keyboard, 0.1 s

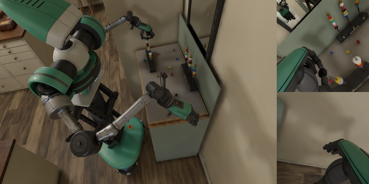R 92 707 391, 0 100 0, 97 0 -23, 96, tips 15 -12 123, 21 106 124, 4 106 125, -13 107 122, -28 104 102. L -44 816 1138, 4 100 -1, -100 4 8, 10, tips 17 -27 106, 18 -62 108, 7 -44 69, -10 -41 61, -22 -40 56. Base. Camera 1865, -11 78 61, 99 14 0

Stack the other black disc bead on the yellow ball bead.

L> a1 f3 w1 q1 j1 x3
